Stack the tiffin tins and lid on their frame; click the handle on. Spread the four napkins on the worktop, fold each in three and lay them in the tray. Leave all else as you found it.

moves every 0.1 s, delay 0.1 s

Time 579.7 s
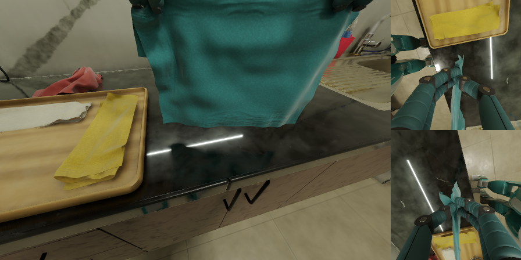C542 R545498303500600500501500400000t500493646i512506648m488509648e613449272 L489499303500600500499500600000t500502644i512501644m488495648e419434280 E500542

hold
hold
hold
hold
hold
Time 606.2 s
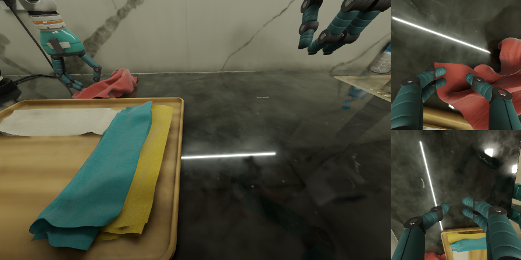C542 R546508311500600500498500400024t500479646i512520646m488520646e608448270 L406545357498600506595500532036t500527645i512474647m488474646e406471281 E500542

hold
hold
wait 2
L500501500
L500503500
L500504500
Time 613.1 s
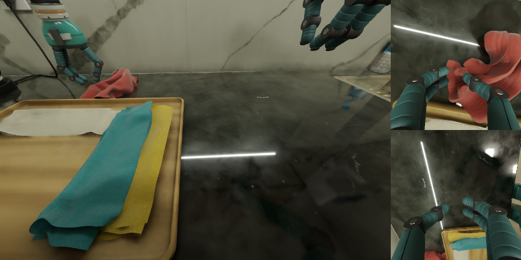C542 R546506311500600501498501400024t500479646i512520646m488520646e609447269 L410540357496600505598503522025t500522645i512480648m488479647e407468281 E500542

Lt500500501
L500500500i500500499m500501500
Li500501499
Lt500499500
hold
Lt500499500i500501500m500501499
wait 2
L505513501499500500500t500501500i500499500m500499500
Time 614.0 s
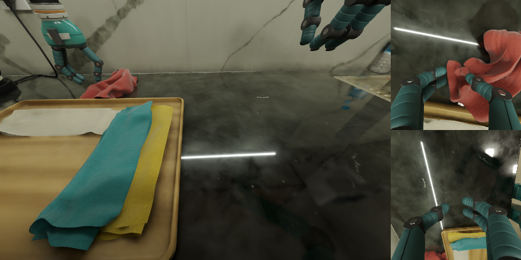C542 R546506311500600501498501400024t500479646i512520646m488520646e609447269 L410540357496600505598503518035t500527645i512475646m488475646e407468281 E500542

L509524501i500499500
L507518501
L502505501
hold
hold
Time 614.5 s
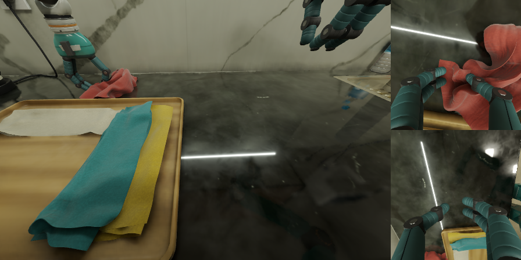C542 R546506311500600501498501400024t500479646i512520646m488520646e609447269 L412547358496600504598503518036t500527645i512474646m488474646e411472282 E500542

hold
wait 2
L500501500
L500503500
L500505500
hold
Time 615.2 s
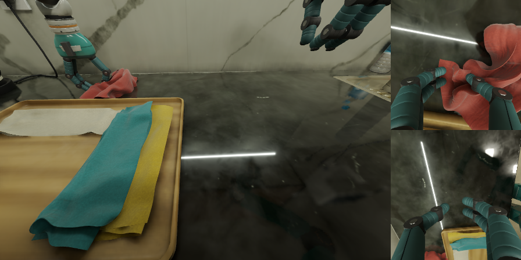C542 R546506311500600501498501400024t500479646i512520646m488520646e609447269 L412547358496600504598503518036t500527645i512474646m488474646e411473283 E500542

hold
L500505500
hold
Lt500500501
Lm500499501
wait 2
Lt500496500i500504500m500503500
L500505500t500495500i500505500m500505500
L501504500t500495500
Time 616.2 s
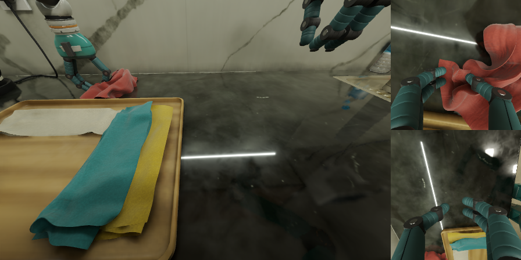C542 R546507311500600501498501400024t500479646i512520646m488520646e608447270 L412547358496600504598503518035t500527646i512474646m488474646e411473283 E500542

L501504500t500495500i500505500m500504500
L501504500t500495500i500505500m500504500
Lt500495500i500505500m500504500
L501504500t500495500i500505500m500504500
L501504500t500495500i500505500m500504500
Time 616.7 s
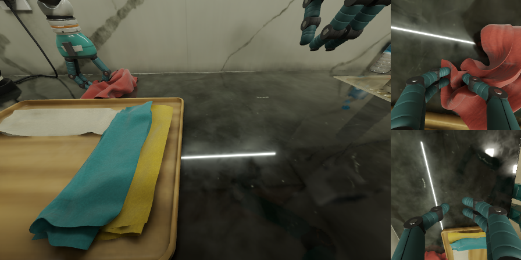C542 R546506311500600501498501400024t500479646i512520646m488520646e609447270 L413547358497600504598503518023t500521645i512481646m488480646e412473283 E500542

L501504499t500496500i500505500m500504500
L501505499t500496500i500505500
L501505500t500496500i500505500m500503501
L500504500499500500500t500496501i500505500m500503501
Lt500496501i500505500m500503501
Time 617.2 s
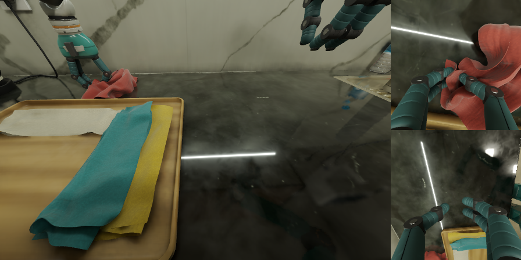C542 R546506311500600501498501400024t500479646i512520646m488520646e609447269 L414547358496600504598503518009t500514645i512489647m488486646e412473283 E500542

L500505499t500496500i500505500m500504500
Lt500495500i500505500m500504500
Lt500495500i500505500m500504500
Lt500495500i500506499m500504500
Lt500500499i500506499m500505500
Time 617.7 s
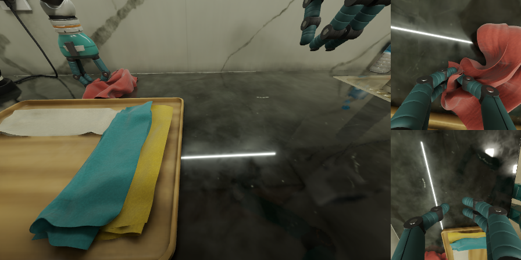C542 R546506311500600501498501400024t500479646i512520646m488520646e609447270 L414547358497600504598502518000t500509646i512494648m488490646e413473283 E500542

Li500503499m500505500
Lt500500499m500506500
Lm500505500
Lt500499500m500505500
Lt500492497i500507497m500504498
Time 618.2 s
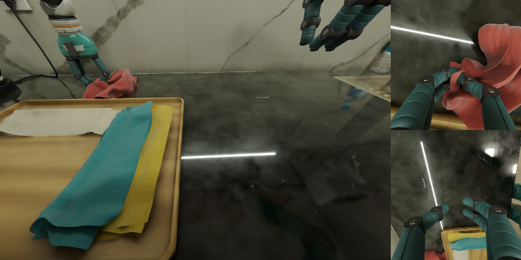C542 R546506311500600501498501400024t500479646i512520646m488520646e609447270 L414547358497600504598503518000t500511646i512496647m488496647e413473283 E500542

R500494500501500500500 L500501501500500500500t500485493i500514494m500509495
L500500500t500478488i500519490m500515491
L500500499m500515492
L500496498500500499500
L500492497
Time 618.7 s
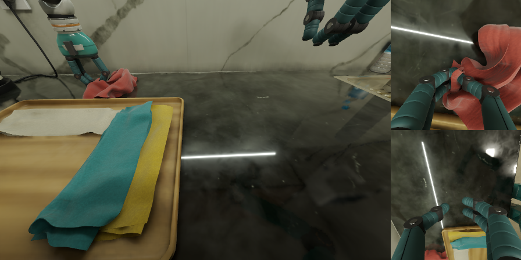C542 R546505311500600502498502400024t500479646i512520646m488520646e609446269 L414547358496600504598503519000t500509645i512497647m488498646e412472283 E500542

L500489498500500499500
L500490498500500499500
L501492498
L500494499500500499500
L500496500
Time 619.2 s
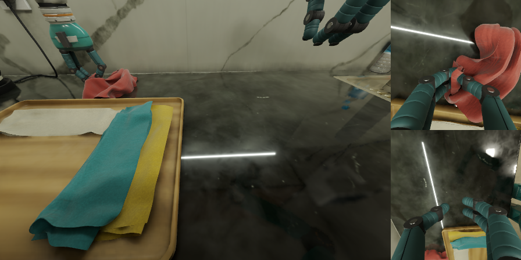C542 R546505311500600502498502400024t500479646i512520646m488520646e609446269 L414542357498600504598501518000t500509645i512497647m488498646e408469281 E500542

hold
hold
hold
L501496499500498500500
L503490498500496500500
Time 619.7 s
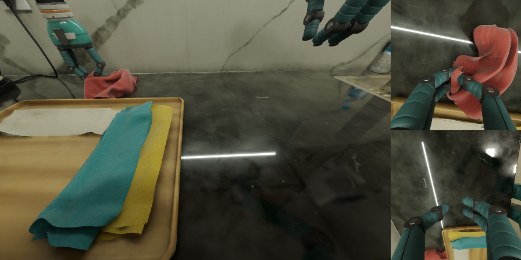C542 R546505311500600502498502400024t500479646i512520646m488520646e609446269 L414540357499600504598500519000t500509645i512497647m488498646e408468281 E500542

L504482497500495500500
L504477497499493500500
L506471496499491500500
L507466495499490499500
L507466495500489498500
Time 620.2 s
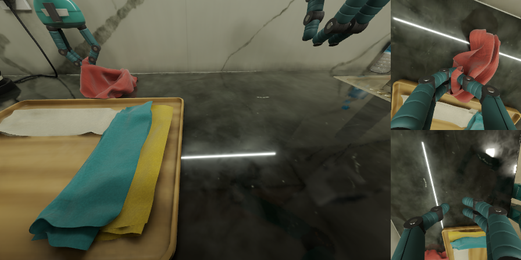C542 R546505311500600502498502400024t500479646i512520646m488520646e609447269 L417527356498600504595500532000t500509645i512497647m488498646e405462280 E500542

L507469496501489498500
L507473496501489497500
L506476496502489495500
L506479496503489494500
L506479496504489494500
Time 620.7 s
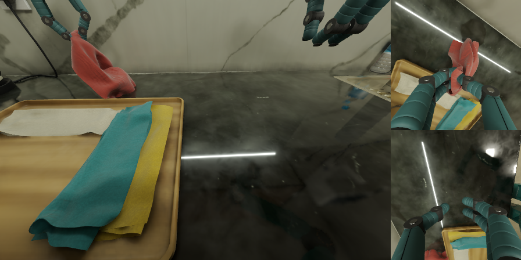C542 R546505311500600502498502400024t500479646i512520646m488520646e609447269 L420513354503600507587494549000t500509645i512497647m488498646e400453277 E500542

L506480496504489494500
L507480497504489494500
L507480497503489494500
L507480496503489494500
L506480496504489494500
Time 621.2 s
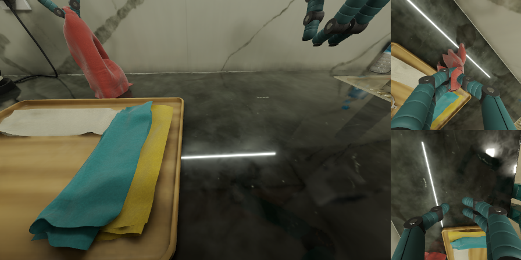C542 R546505311500600502498502400024t500479646i512520646m488520646e609447269 L425500352512598517571480567000t500508645i512497647m488498646e394448272 E500542

L506480496504489494500
L507480496504489494500
L507480497504490494500
L508482497505490495500
L509485497506490496500
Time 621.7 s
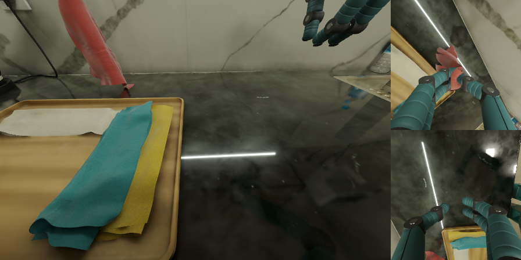C542 R546505311500600502498502400024t500479646i512520646m488520646e609447269 L429489351518594528553466578000t500508645i512497647m488498646e388444267 E500542

L509486497508491496500
L510487497509492496500
L510488498510492497500
L510489498510492497500
L511489498509492497500
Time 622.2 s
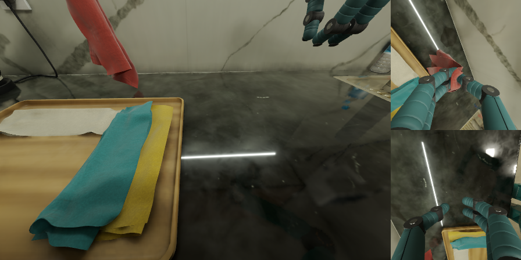C542 R546505311500600502498502400024t500479646i512520646m488520646e609447269 L434482350518588545538452579000t500508644i512497647m488498646e383441261 E500542

L511489498509491497500e497492493
L511489497509491497500
L510488497510492497500
L510489498510492497500
L511489499509492497500t500481490
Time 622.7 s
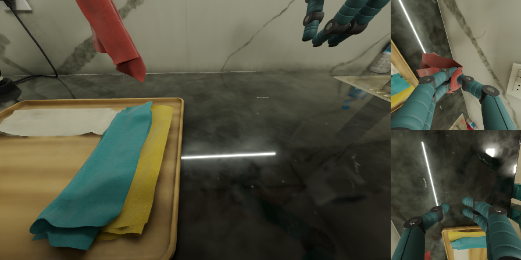C542 R546505311500600502498502400024t500479646i512520646m488520646e609447269 L439475349513577563523436573000t500508644i512497647m488498646e381438257 E500542

L511488499509492497500
L511488498510491497500
L511489498510491497500
L511490498509492497500
L509491499508493498500
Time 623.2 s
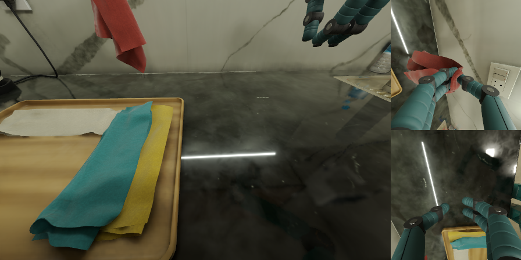C542 R546505311500600502498502400024t500479646i512520646m488520646e609447269 L446468349505561579507421561000t500508644i512497647m488497646e382437258 E500542

L507492499507494498500
L506494499505495498500
L504496500503497499500
L502498500502499500500
L500499500501499500500
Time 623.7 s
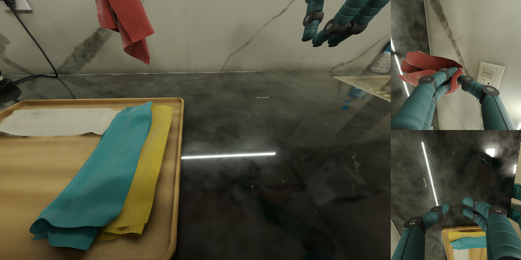C542 R546505311500600502498502400024t500479646i512520646m488520646e609447269 L449464348499553585500415553000t500508644i512497647m488497646e385437261 E500542

hold
hold
hold
hold
L500501501
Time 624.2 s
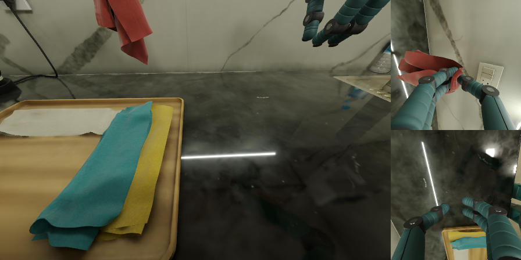C542 R546505311500600502498502400024t500479646i512520646m488520646e609447269 L449464348499553585499415553000t500508644i512497647m488497646e385437261 E500542

L500501502
L500501502
L500500501
hold
hold
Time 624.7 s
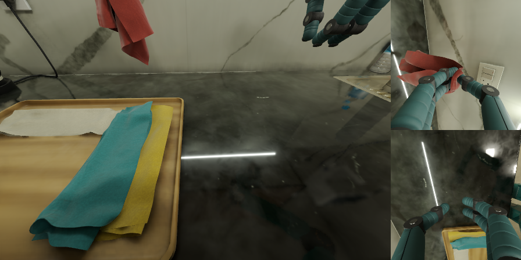C542 R546505311500600502498502400024t500479646i512520646m488520646e609447269 L449464349499553585499415553000t500508644i512497647m488497646e385437261 E500542

hold
hold
hold
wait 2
B500496500
B500490501
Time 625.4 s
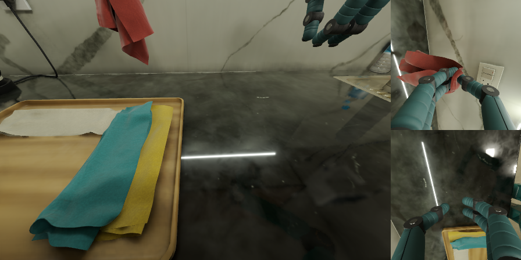C542 R546505311500600502498502400024t500479646i512520646m488520646e609447269 L449464349499553585499415553000t500508644i512497647m488497646e385437261 E500542

B500484502
B501479502
B501474503
L501500501 B501471503
B501468504
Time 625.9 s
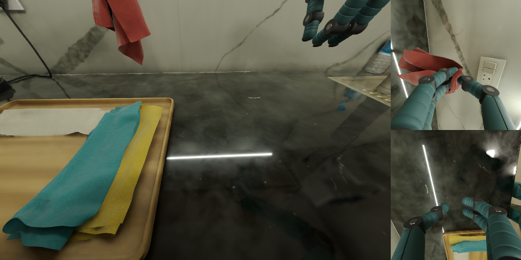C542 R552506308500600502499502400024t500479646i512520646m488520646e615447266 L454465346498553585499415553000t500508644i512497647m488497646e391438258 E500542

B501466504
B501465504
B501466503
B500468503
R499500500 B500470503
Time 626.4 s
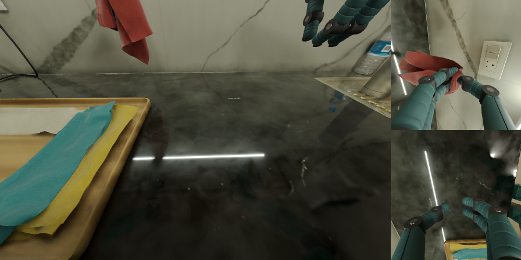C542 R548507312500600502498502400024t500479646i512520646m488520646e611448270 L452466351499553585499415553000t500508644i512497647m488497646e387439263 E500542

B501473503
B501478503
B501483502
B500488501
B500494500
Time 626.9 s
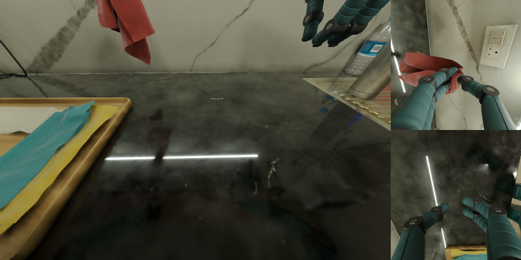C542 R546507307499600502499502400024t500479646i512520646m488520646e608448266 L449466345498553585499415553000t500508644i512497647m488497646e385439257 E500542

hold
hold
hold
hold
hold
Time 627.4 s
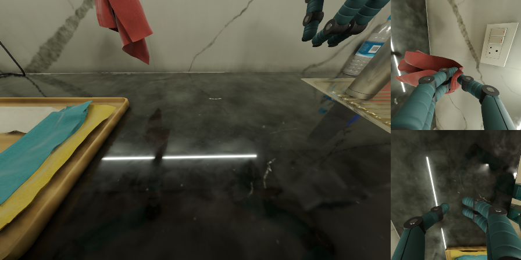C542 R545507307500600502499502400024t500479646i512520646m488520646e608448265 L448466345499553585499415553000t500508644i512497647m488497646e385439257 E500542

hold
hold
hold
hold
hold
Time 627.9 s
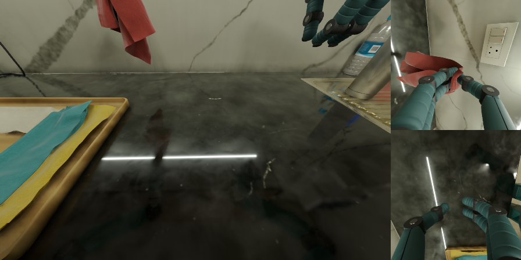C542 R545507307500600502499502400024t500479646i512520646m488520646e608448265 L448466345499553585499415553000t500508644i512497647m488497646e385439257 E500542

hold
R499497500501500502500t500497500i500503500m500503500 L502496497
R498495501501500503500t500496500i500504500m500504500 L504493495
R498496501500499505500 L506494494
R497499502500499507500 L508499493499500500500
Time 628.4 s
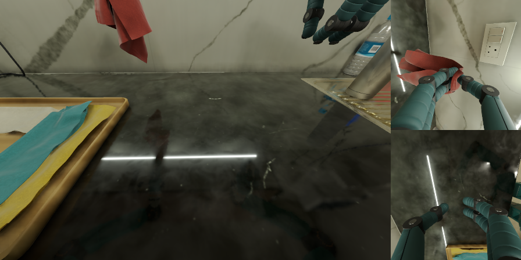C542 R545506307497600503499502400028t500477646i512522646m488522646e609448265 L449464344499553585499415553000t500508644i512497647m488497646e385438257 E500542

R496501503500500509500 L511500492
R494501504500499511500 L513500491498500500500
R494501503500499512500 L513500491498500500500
R494502503499499511500 L513499491498500500500
R494502504499499511500 L512499490498500500500
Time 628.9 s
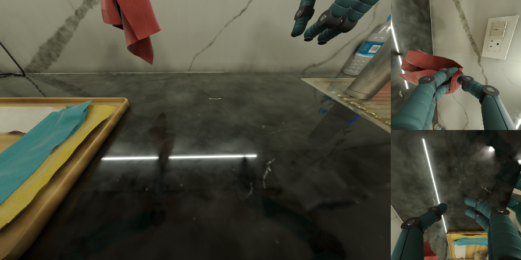C542 R542506309480598502500502400032t500475646i512524646m488524646e613451262 L455464340499555584499416555000t500508644i512497647m488497646e388437260 E500542

R494501504500499512500 L513500490497500500500
R494501503500499512500 L513500491
R495501503500499511500 L513500491498500500500
R494502504500499511500 L512500490498500500500
R494502504499499511500 L512500490498500500500
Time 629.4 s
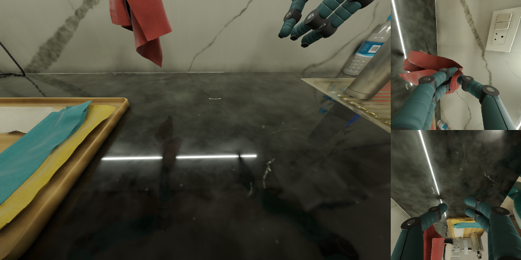C542 R538506311459591501502501400032t500475646i512524646m488524646e616457259 L462464334499558581499419558000t500508644i512497647m488497646e392435263 E500542

R494501503499499512500 L513500491498500500500
R494502503500499512500e505508496 L513499491497500500500e510493504
R494502504500499511500 L513500490e510492503
R494502503500499511500 L512500490498500500500
R493501503500499511500 L512500490498500500500
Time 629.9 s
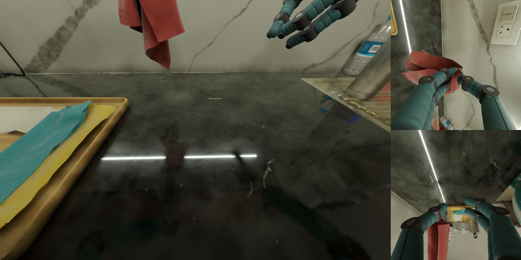C542 R534507312442581499503501400032t500475646i512524646m488524646e618462258 L469463330499561579499421561000t500508644i512497647m488497646e398432265 E500542

R493502504499499511500 L513500491498500500500
R494502504499499512500 L513500491497500500500
R494502503500500512500 L513500491
R494502502500499510500 L511499492498500500500
R495501502500499508500 L509500493
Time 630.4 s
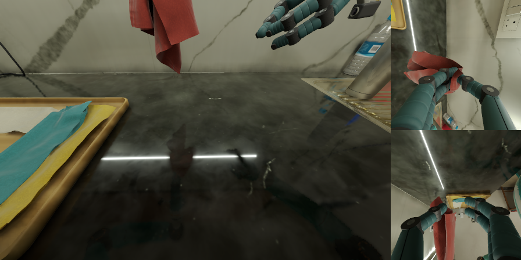C542 R530507315424565497504501400032t500475646i512524646m488524646e619470257 L477464324499565576499424565000t500508644i512497647m488497646e403430268 E500542

R497501502500500506500 L506500495499500500500
R498501501500500504500 L504500496
L502499498
R499500500 L501500500
hold
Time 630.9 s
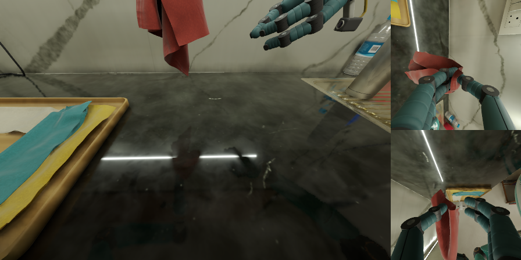C542 R528507315418558497505502400032t500475646i512524646m488524646e619475256 L480463321499566575499425566000t500508644i512497647m488497646e406429269 E500542

hold
hold
hold
R500501500
R500502501
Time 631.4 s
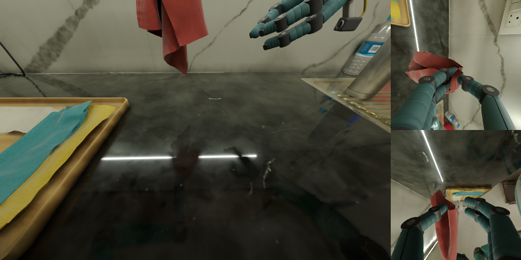C542 R528507315418558497505501400032t500475646i512524646m488524646e619475256 L480464321499566575499425566000t500508644i512497647m488497646e406429269 E500542

hold
hold
hold
hold
hold
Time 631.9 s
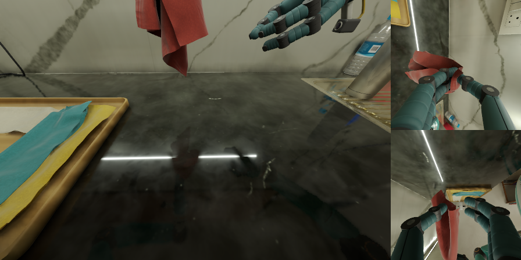C542 R528508316418558497505501400032t500475646i512524646m488524646e619475257 L480464321499566575499425566000t500508644i512497647m488497646e406429269 E500542

hold
hold
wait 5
L500501500498502500500
R500500500500500501500 L500503500497504501500
R500501500 L500505500496506501500
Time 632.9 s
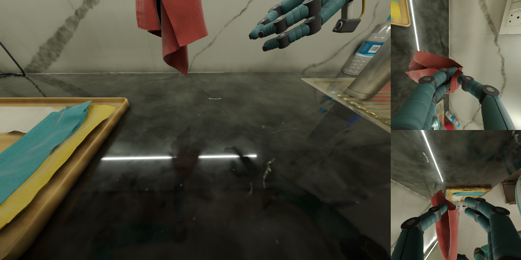C542 R528508316418558497505501400032t500475646i512524646m488524646e619475257 L480464321499566575499425566000t500508644i512497647m488497646e406429269 E500542

R499501500499500501500 L500507501494509501500
R499501501 L500508501493511502500
R499501501500500501500 L500509501492513502500
R499501501500500502500 L501510501491513502500
R499501501500500502500 L501511502491513502500
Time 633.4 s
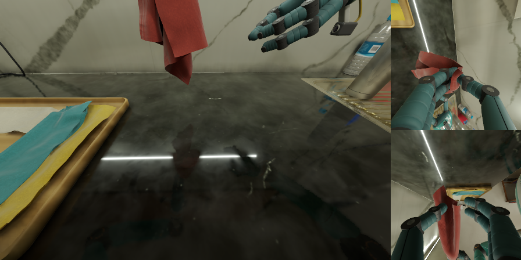C542 R528508316417556496505501400032t500475646i512524646m488524646e619476257 L480468321510575565515434574000t500508644i512497647m488497646e402432268 E500542

R499502502 L500510502491514502500
R499502502500500501500 L500510502491514503500
R499502501500500502500e499508499 L500510502491514503500
R499501501500501502500e499510499 L501509501491514503500
R499502501 L501506501493514504500
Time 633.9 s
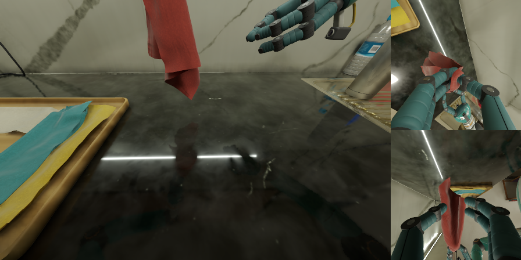C542 R527509317415553496505501400032t500475646i512524646m488524646e618479257 L481474322521586546538449577000t500508644i512497647m488497646e400437269 E500542

R499502501500500502500 L501504502495514505500
R499501501 L502503502496514506500
R499501501500500501500 L502502501496515506500
R499501501500500502500 L502501501496515506500
R499501501 L502501502496515506500
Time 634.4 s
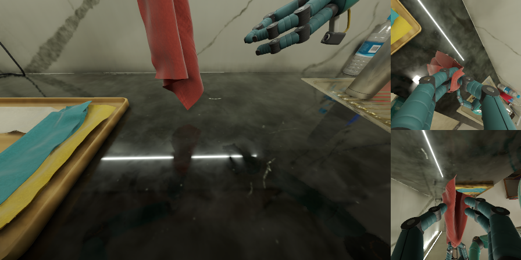C542 R527510317414551497504501400032t500475646i512524646m488524646e617481257 L482477322523592530562462569000t500508644i512498647m488497646e403439271 E500542

R499502501500500501500 L502502502496515506500
R499502501500500501500e498508499 L502502502496515506500
R499502501499501502500e498511499 L502502502496514506500
R499501501e498509499 L501501501497514506500
R499502501500500501500 L501502501496515506500
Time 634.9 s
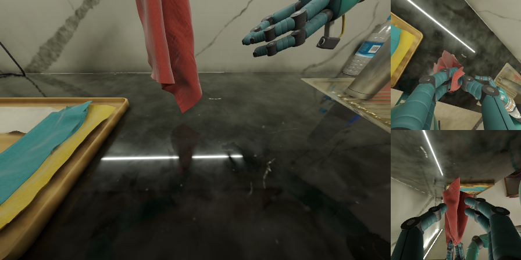C542 R526511318412548497504500400032t500475646i512524646m488524646e617485256 L482478323519597516583475550000t500508644i512498647m488497646e410440275 E500542

R499501501501500502500 L502501502496515506500
R499502501500500502500 L502503502496515506500
R499501501 L502502501497515505500
R498501501500500501500 L502501501498515505500
R498502501500500502500 L502501501498515504500
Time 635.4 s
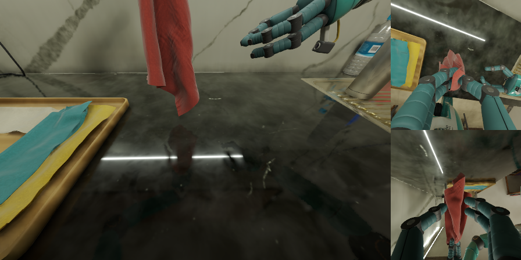C542 R525511318411546497504501400032t500475646i512524646m488524646e616487256 L483479323512599504596488526000t500508644i512498647m488497646e418440278 E500542

R499502501 L502501501499516503500
R499501501500500502500 L502501501500516502500
R499501501 L502500500501516502500
R499502501500501501500e498507499 L502500500501516502500
R499501501500501501500e497509499 L502500500501516502500
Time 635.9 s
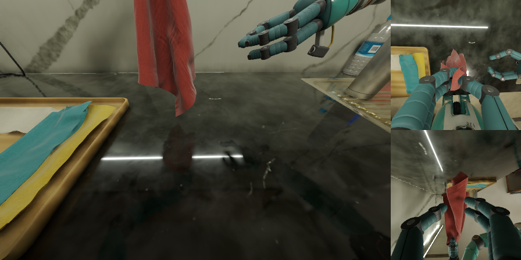C542 R525512319410543497504501400032t500475646i512524646m488524646e615490256 L484480324507600500600493496000t500508644i512498647m488497646e423440279 E500542

R499502501499500502500e497509500 L502500500500516502500
Re497507500 L501500500500516502500
R499501501500500501500 L501500501501516501500
R498500501501500502500 L502499500501517501500
R498503501500500502500 L502501500500517502500
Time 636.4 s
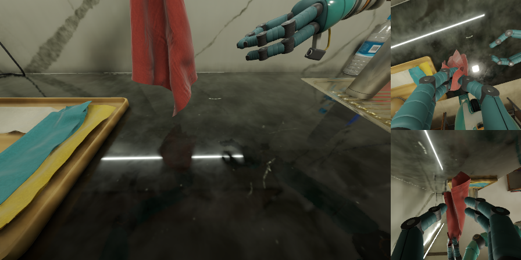C542 R524513319409541497503500400032t500475646i512524646m488524646e614493256 L485479323504600499595496468000t500508644i512498647m488497646e426440280 E500542

L502500500500516502500
R499501501500500501500 L502499500501516501500
R499501501500500502500 L501500500501516501500
R499502501 L501500500501516501500e502493498
R499502501500501501500 L501500500500516501500e501489497
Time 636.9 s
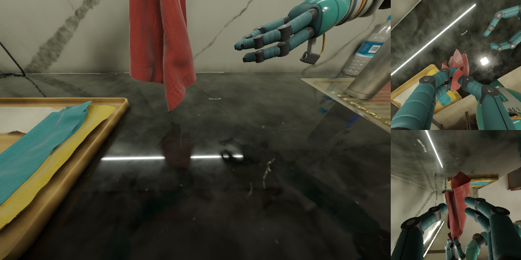C542 R523514320408538497503500400032t500475646i512524646m488524646e612495256 L486479324501600500580499440000t500508644i512498647m488497646e428440280 E500542

R499501501500501502500 L501499500500516500500
R499502501e495510499 L501501500500516500500
R498501502500500501500e494510500 L501500500500517500500
R499502501499500502500 L501500500500517500500i500516491
R499502500 L501501500500516500500
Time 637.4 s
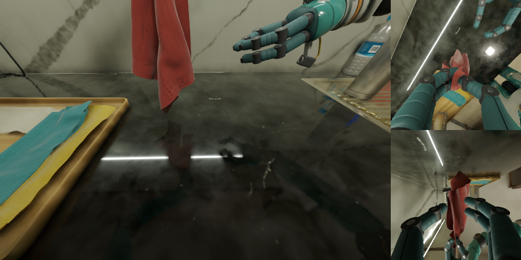C542 R523514321407535498502500400032t500475646i512524646m488524646e611499256 L486479324500600500555500416000t500508644i512498647m488497646e428438279 E500542

R499500501500500501500 L501499500500516500500
R499501501500500501500 L501499500500516500500
R499502501500500502500 L501500500500516500500
R499502501 L501500500500516500500
R499501501500500501500 L500500500500514500500
